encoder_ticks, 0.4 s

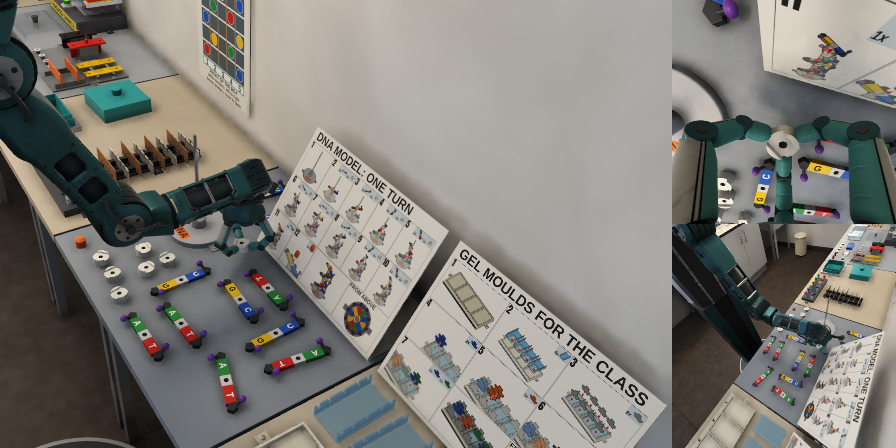R joints -3 20 74 39 -83 105, 506 91 37, 0 0 -100, -22 -98 0, 29, tips 0 -24 136, 19 11 135, -20 11 135. Torso joints 760. Base. Camera -36 -939 1016, 48 63 -61, 83 -56 8
2014,2271,2895,2488,1103,3240,29,0,-24,136,19,11,135,-20,11,135,760,0,0,2048

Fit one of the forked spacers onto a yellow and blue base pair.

2014,2271,2897,2488,1102,3241,14,0,-22,135,16,9,134,-16,9,134,788,0,0,2048
